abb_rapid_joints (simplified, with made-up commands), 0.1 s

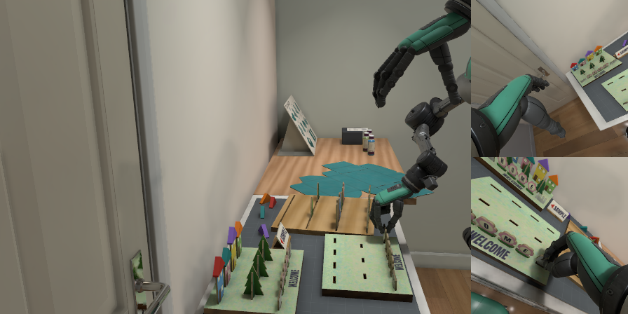R joints 46 40 -94 123 1 -82 93, 337 -45 69, 7 1 -100, 100 1 7, 0, tips 15 39 124, 23 54 125, 6 54 125, -10 43 56, -22 41 51. L joints -4 79 51 116 86 -102 18, 348 430 506, 0 0 -100, -100 -1 0, 96, tips 15 12 123, 21 -106 124, 4 -106 125, -13 -107 122, -28 -104 102. Torso joints 386. Base. Camera 485 1252 621, 20 -95 -25, -98 -20 -4
T_ROB_R: MoveAbsJ [46.2,39.7,-94.1,123.0,1.4,-82.4,92.7], v10, fine, tool0;
T_ROB_R: g_MoveTo 0.0;
T_ROB_R: Set_thumb [14.7,39.2,123.9];
T_ROB_R: Set_index [23.3,53.9,125.0];
T_ROB_R: Set_middle [5.6,53.9,124.7];
T_ROB_R: Set_ring [-9.8,43.0,56.0];
T_ROB_R: Set_little [-21.7,41.5,50.7];
T_ROB_L: MoveAbsJ [-3.6,79.4,51.4,115.5,86.4,-101.8,17.7], v10, fine, tool0;
T_ROB_L: g_MoveTo 96.0;
T_ROB_L: Set_thumb [15.0,12.0,123.1];
T_ROB_L: Set_index [21.1,-105.7,124.2];
T_ROB_L: Set_middle [4.0,-106.2,125.3];
T_ROB_L: Set_ring [-12.5,-106.9,121.5];
T_ROB_L: Set_little [-28.2,-104.4,102.2];
Set_torso [386.4];
Set_base [0.0,0.0,0.0];

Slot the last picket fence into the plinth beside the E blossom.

T_ROB_R: MoveAbsJ [45.8,39.6,-94.4,122.3,0.8,-81.8,92.9], v30, fine, tool0;
T_ROB_R: Set_thumb [15.1,49.4,120.6];
T_ROB_R: Set_index [22.2,48.5,123.0];
T_ROB_R: Set_middle [5.4,48.7,122.3];
T_ROB_R: Set_ring [-9.9,42.9,55.8];
T_ROB_R: Set_little [-21.3,41.5,50.7];
Set_base [0.0,0.1,0.0];
